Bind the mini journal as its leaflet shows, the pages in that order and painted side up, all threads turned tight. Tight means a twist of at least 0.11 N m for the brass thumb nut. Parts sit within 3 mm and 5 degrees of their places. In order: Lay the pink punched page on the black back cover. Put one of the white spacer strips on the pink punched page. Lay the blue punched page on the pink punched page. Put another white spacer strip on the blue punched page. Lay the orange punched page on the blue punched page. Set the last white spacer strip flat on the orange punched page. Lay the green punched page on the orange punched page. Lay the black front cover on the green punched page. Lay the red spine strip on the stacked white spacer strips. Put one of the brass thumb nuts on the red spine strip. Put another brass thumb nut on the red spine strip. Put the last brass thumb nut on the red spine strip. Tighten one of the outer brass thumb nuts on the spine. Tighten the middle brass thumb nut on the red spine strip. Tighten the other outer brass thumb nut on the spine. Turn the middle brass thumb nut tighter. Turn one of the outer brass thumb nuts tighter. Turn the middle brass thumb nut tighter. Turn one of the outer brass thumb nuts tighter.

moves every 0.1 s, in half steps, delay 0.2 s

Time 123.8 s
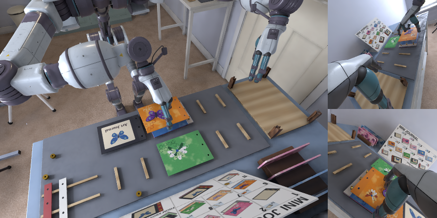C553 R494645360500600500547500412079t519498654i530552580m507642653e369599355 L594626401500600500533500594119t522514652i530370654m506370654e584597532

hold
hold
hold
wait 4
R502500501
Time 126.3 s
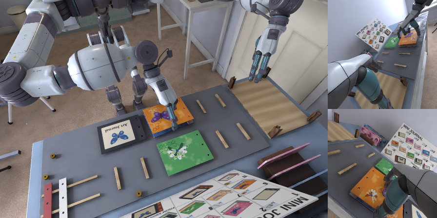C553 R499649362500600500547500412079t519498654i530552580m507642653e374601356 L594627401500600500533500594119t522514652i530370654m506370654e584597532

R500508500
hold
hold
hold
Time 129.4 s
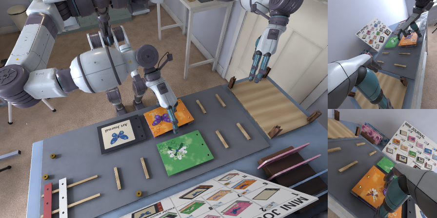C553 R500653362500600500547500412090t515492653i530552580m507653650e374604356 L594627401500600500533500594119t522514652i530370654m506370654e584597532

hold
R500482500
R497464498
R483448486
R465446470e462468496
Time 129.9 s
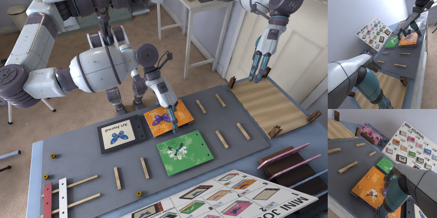C553 R499650362500600500547500412090t514492653i530552580m506652651e374603356 L594627401500600500533500594119t522514652i530370654m506370654e584597532

R443462445500502500500e435474497
R426486431e415488501
R417502423e407496506
R417500423500502500500e407498510
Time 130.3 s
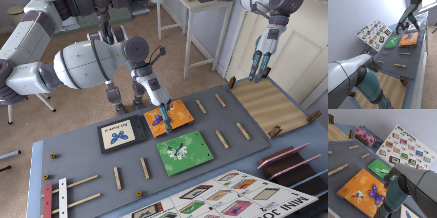C553 R491642355500600500547500412090t514492653i530552580m506652651e367598355 L594627402500600500533500594119t522514652i530370654m506370654e584596532

R418500424e412500513
R418500424500502500500e415498516
R417502423e418498518
R417500423500502500500e422498520
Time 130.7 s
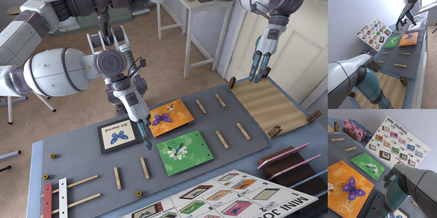C553 R473642338500600500546500411090t514492653i530552580m506652651e347597357 L594627401500600500533500594119t522514652i530370654m506370654e584596532

R416500425500502500500e425498522
R417500426500502500500e431498524
R418500424500502500500e436498525
R418500424500502500500e441496523
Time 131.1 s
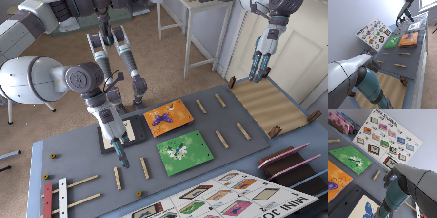C553 R456642322500600500545500411090t514492653i530552580m506652651e331597361 L594627401500600500533500594119t522514652i530370654m506370654e584597532

R417500423e447496522
R417500423500502500500e448496523
R418500424e454496522
R417500426498502499500e460496521
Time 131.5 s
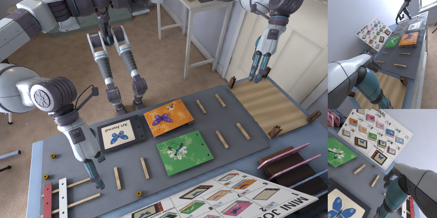C553 R438642306500600501544501410090t514492653i530552580m506652651e318596366 L594627401500600500533500594119t522514652i530370654m506370654e584597532

R417502426e466498518
R422506429500502500500e473500516
R440526446500502500500e479510513
R463542466e487514508
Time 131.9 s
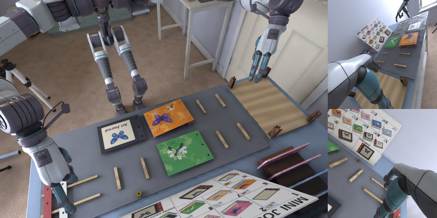C553 R421642291500600500543500410090t514492653i530552580m506652651e310596371 L594626401500600500533500594119t522514652i530370654m506370654e584597532

R484548484e495514504
R496536495
R500518500
hold
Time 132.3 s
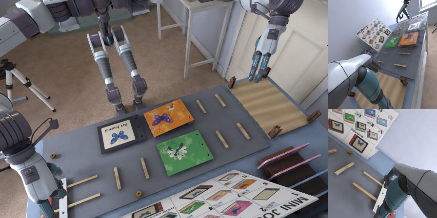C553 R414650284500600501543501410090t514492653i530552580m506652651e307598372 L594627401500600500533500594119t522514652i530370654m506370654e584597532

hold
hold
R498508499
R497516498500502500500
R497518498
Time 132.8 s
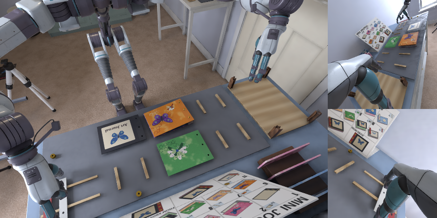C553 R414651284500600500543500410090t514492653i530552580m506652651e307599373 L594627401500600500533500594119t522514652i530370654m506370654e584597532

R501514498
R500512500
R500512500
hold
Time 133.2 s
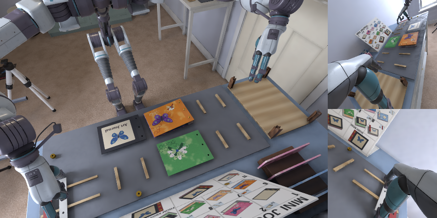C553 R414654284500600500542500409090t514492653i530552580m506652651e307600373 L594627401500600500533500594119t522514652i530370654m506370654e584597532

hold
hold
hold
Rt502504500m500487504
Rt502503499m500483505
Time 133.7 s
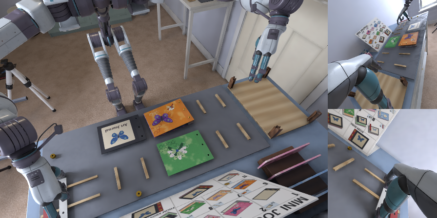C553 R414655284500600501542501409090t514491653i530552580m506652651e307600373 L594627401500600500533500594119t522514652i530370654m506370654e584597532

Rm500485505
Rm500492503
Rt501503500m500491503
Rt501507501
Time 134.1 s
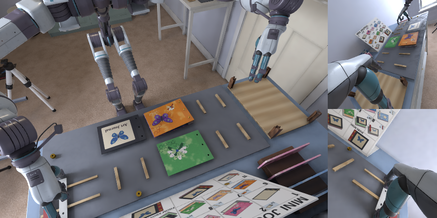C553 R414655283500600499542499409083t516494652i530552580m506644653e307600373 L594627401500600500533500594119t522514652i530370654m506370654e584597532

Rt502509500
Rt501508500
hold
Rt500505500
Rt500504500
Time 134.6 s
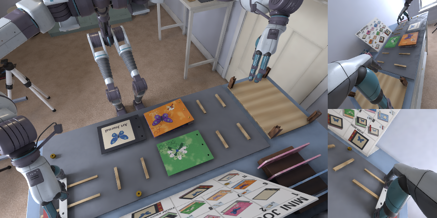C553 R414655284500600499542499409079t517498652i530552580m506644654e307600373 L594626402500600500533500594119t522514652i530370654m506370654e584597532

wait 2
Rt501509500m500490502
Rt501510501
Rt502512502
Rt502512502m500489502
Rt502513503m500487503
Rt502514503m500486503
Rt502515503m500484503
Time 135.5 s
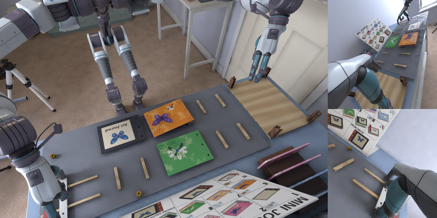C553 R414655284500600500542500409079t518499653i530552580m506644653e307600373 L594626402500600500533500594119t522514652i530370654m506370654e584597532

Rt502516502m500482504
Rt503516501m500481504
Rt503517500
hold
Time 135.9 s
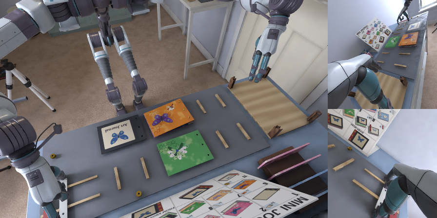C553 R414655284500600500542500409078t518499654i530552580m505644653e307600373 L594627401500600500533500594119t522514652i530370654m506370654e584597532

Rm501481504
hold
hold
R502496501
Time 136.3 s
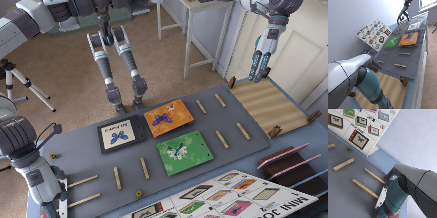C553 R414655284500600500542500409078t518499653i530552580m506644653e307600373 L594626402500600500533500594119t522514652i530370654m506370654e584597532

R502478501
R503450502
R509434508e502476497
R533444529e510476492
R562468551e521488487
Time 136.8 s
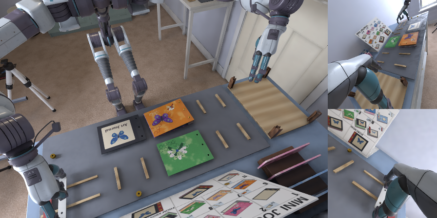C553 R414650284500600500542500409078t521499653i530552580m506643653e307599373 L594627401500600500533500594119t522514652i530370654m506370654e584597532

R579488565500498500500e531498482
R582496569e534500482
R581500570e540502479
R581500570e543502478
